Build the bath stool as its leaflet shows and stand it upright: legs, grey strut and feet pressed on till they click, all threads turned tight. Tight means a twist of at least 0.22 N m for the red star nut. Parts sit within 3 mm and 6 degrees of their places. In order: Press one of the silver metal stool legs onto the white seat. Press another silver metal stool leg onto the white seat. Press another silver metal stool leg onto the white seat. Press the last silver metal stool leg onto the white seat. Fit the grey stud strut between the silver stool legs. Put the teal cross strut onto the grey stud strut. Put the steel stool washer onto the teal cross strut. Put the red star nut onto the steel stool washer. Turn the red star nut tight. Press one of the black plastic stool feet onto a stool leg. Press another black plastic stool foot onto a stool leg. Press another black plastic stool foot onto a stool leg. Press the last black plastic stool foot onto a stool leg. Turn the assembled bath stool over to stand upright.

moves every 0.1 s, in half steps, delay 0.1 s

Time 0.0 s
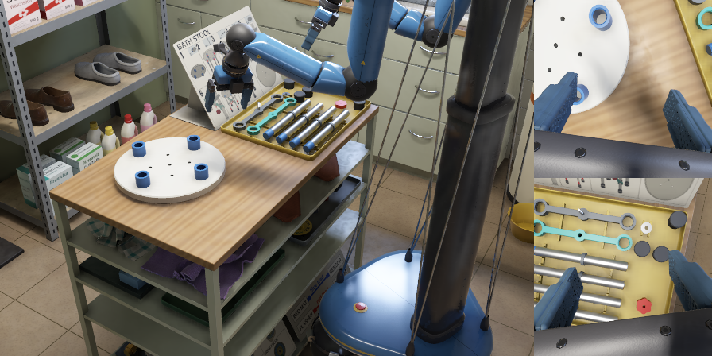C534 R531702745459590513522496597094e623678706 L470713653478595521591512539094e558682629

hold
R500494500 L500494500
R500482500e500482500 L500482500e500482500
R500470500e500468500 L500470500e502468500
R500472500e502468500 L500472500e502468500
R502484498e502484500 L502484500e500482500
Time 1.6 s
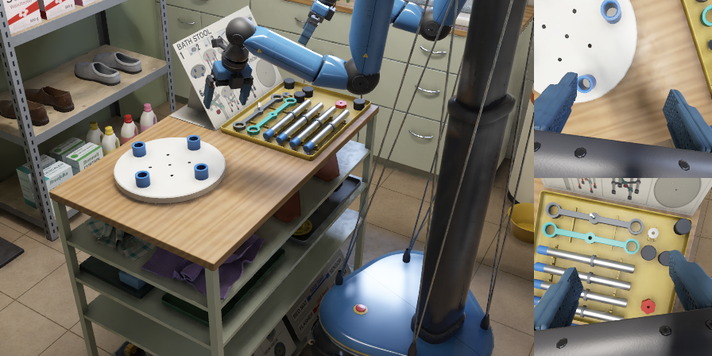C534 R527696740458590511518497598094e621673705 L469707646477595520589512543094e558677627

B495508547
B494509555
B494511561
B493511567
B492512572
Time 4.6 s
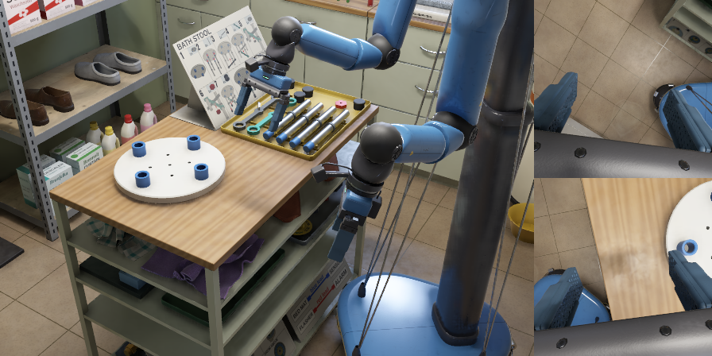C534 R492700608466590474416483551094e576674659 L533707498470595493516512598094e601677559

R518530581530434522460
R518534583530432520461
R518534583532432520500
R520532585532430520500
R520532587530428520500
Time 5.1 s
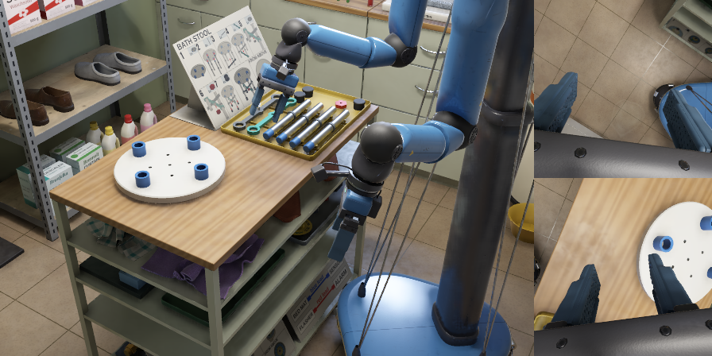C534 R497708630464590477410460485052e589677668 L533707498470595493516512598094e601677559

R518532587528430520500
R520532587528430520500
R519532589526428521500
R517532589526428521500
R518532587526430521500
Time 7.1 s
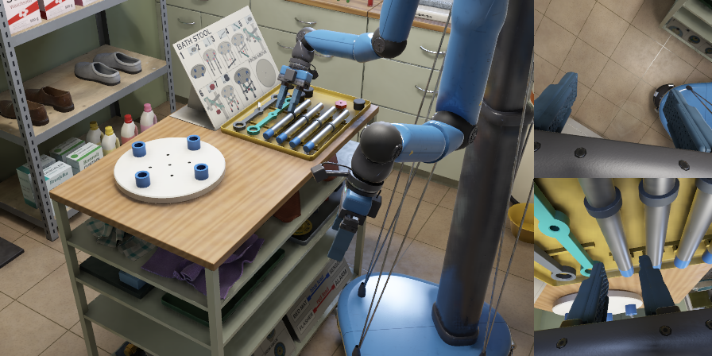C534 R512745708469582452584500446035e585676681 L533707498470595493516512598094e601677559

R500500500
hold
hold
R498502498
R495504495
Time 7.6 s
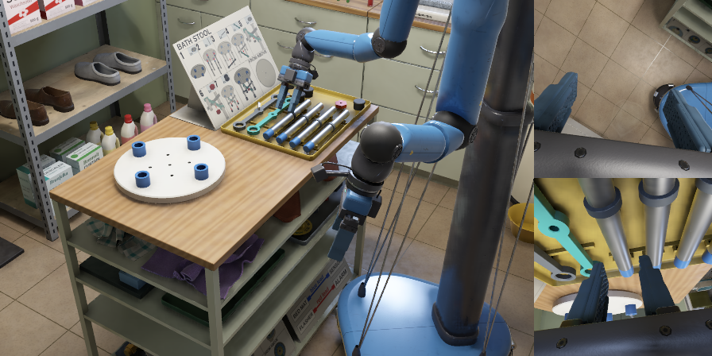C534 R512745708469582452584500446035e585676681 L533707498470595493516512598094e601677559

R491512493500498500500
R489520491
R487528488
R487536488
R491540489
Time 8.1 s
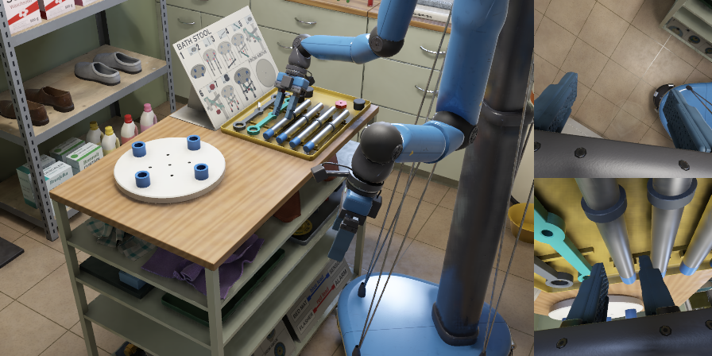C534 R509751706469582451584500447035e583675682 L533707498470595493516512598094e601677559

R493536489
R495526491
R497516494502500500465
R498508498
R500502500500500500500
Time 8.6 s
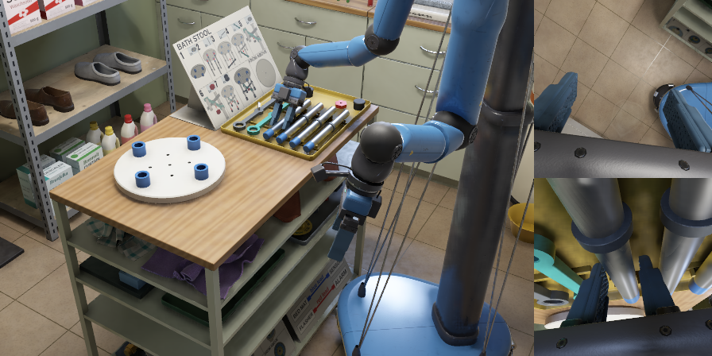C534 R508758703469582452585500447035e580674684 L533707498470595493516512598094e601677559

hold
hold
hold
hold
R495482491506494503500
R488460480514488504500
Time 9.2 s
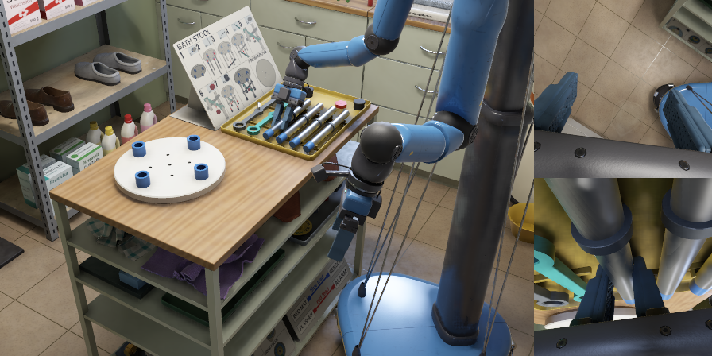C534 R508758703469582452585500447024e580674684 L533707498470595493516512598094e601677559

R476450465523476507500
R464452449535464512500
R453460438542456517500
R448466433546450520500
R444470431548448522500
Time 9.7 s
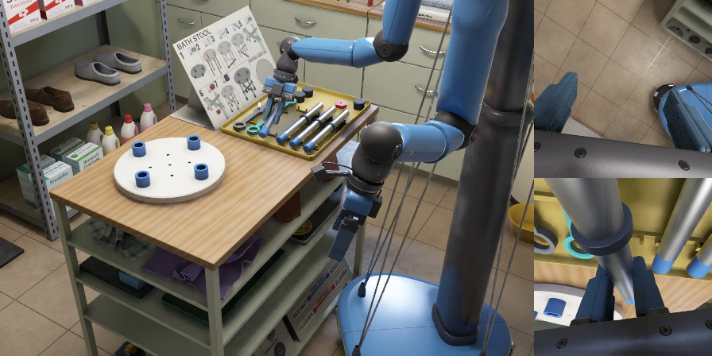C534 R500747692472590467595520474024e585676676 L533707498470595493516512598094e601677559

R442470430547448524500
R442470428547446526500
R443468426547446528500
R441466426547446528500
R439466426545446528500
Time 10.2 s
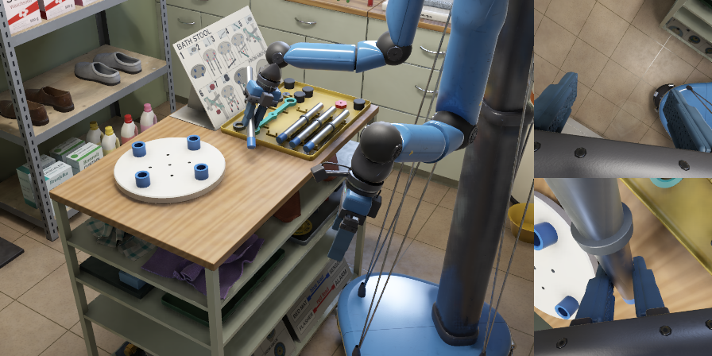C534 R484739673461592494585538536024e586676671 L533707498470595493516512598094e601677559

R437466424543446527500
R437466422543446529500
R437464420542446531500
R438464418542446531500
R439464420539448531500
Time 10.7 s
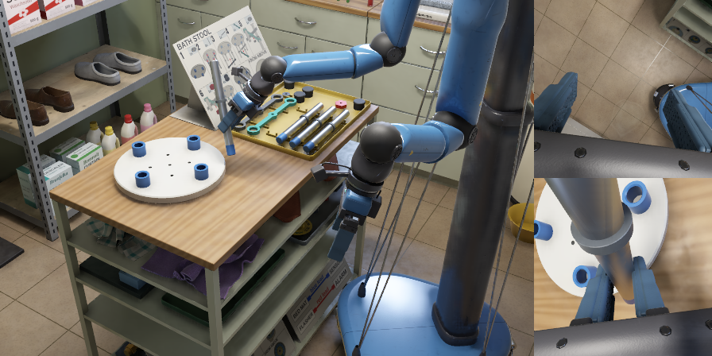C534 R466729651437577505542529586024e581676667 L533707498470595493516512598094e601677559

R443468422537450529500
R452484434531458526500
R462500449522466521500
R477506471513480512500
R493504491
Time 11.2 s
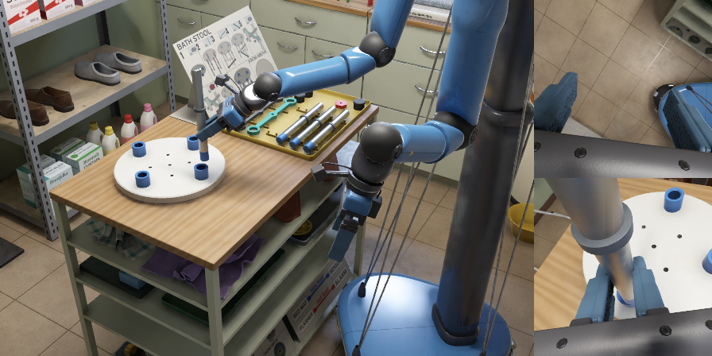C534 R452723631419559495496502600024e573674662 L533707498470595493516512598094e601677559

hold
R501500504500500500500
hold
hold
R500504500
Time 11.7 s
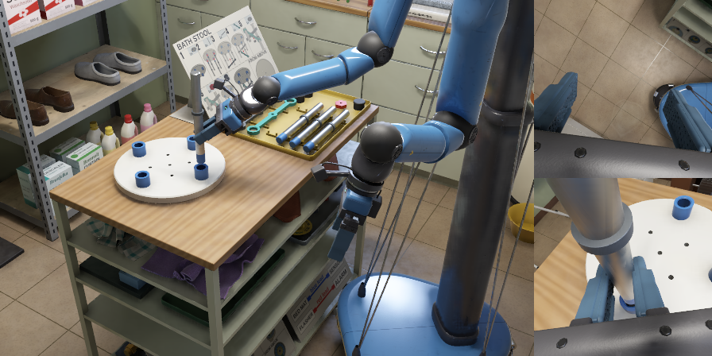C534 R451724630418557494493500600024e572673661 L533707498470595493516512598094e601677559

R498508500
R498512500
R498516500500500498500
R500524500
R500528500
